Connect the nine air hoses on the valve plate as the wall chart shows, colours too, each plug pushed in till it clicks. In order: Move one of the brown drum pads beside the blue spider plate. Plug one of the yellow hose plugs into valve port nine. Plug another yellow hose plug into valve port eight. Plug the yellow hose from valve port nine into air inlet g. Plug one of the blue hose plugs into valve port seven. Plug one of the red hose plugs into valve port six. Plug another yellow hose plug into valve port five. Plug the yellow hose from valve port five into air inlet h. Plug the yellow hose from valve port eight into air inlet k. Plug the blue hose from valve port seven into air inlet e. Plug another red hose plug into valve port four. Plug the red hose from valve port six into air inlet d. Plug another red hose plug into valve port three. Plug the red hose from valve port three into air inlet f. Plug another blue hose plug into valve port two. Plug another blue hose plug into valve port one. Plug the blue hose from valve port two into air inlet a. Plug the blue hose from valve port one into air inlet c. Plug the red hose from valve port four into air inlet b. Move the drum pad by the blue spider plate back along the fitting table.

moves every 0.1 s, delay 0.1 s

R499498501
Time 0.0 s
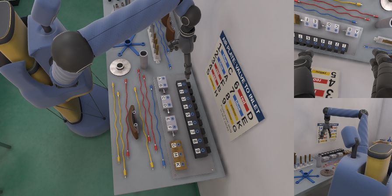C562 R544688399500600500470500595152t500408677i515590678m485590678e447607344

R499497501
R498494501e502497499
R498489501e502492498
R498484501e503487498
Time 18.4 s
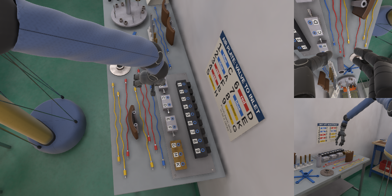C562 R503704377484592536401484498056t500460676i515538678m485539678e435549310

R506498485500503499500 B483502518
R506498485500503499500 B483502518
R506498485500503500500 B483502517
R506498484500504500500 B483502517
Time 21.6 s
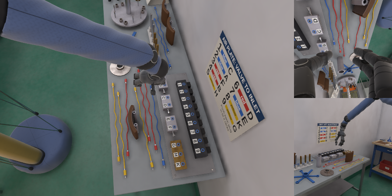C562 R503704379484592536401484497056t500460676i515538678m485539678e427549320

R504499490 B489502511
R503497491500502499500 B490501510
R503498491 B490501510
R503499491500502500500 B491501510
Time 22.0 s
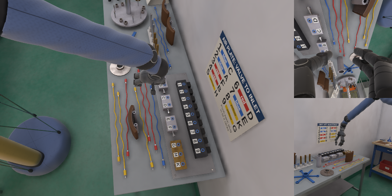C562 R503704379484592536401484498056t500460676i515538678m485539678e426550320

R503499492500502500500 B491501509
R503498492500502500500 B491501509
R502498492500502500500 B491501509
R502498492 B492501508
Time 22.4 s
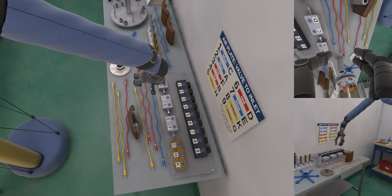C562 R503704379484592536401484497056t500460676i515538678m485539678e426550321

R503498492500501499500 B492501507
R503498494500502500500 B493501507
R502498494500502500500 B493501508
R501499495 B493501507
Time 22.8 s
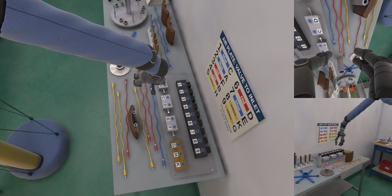C562 R503704379484592536401484498056t500460676i515538678m485539678e426550321

R501498494500501500500 B494501506
R501498494 B494501506
R501499495500501500500 B494501506
R501499495 B495501505
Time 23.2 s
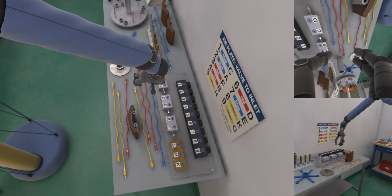C562 R503704379484592536401484497056t500460676i515538678m485539678e425551321

R501498495500501499500 B496501504
R501498495 B496500504
R501498496500501500500 B496500504
R501499497 B496501504
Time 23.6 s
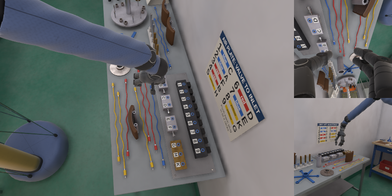C562 R503704379485592536401485497056t500460676i515538678m485539678e425551321

R500499498500501500500 B497501503
R500497498 B498500502
R500497497 B498500502
B498500502
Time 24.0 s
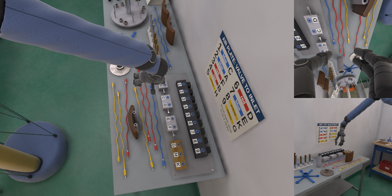C562 R503704379484592536401484497056t500460676i515538678m485539678e425551321

R499499499 B498500502
hold
R499498499500501500500
R499498499
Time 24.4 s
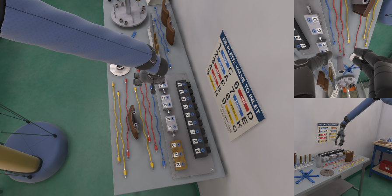C562 R503704379484592536401484497056t500460676i515538678m485539678e425551321

hold
hold
R493495484496500495500t500504501i500496501m500495500
R487492468492500491500
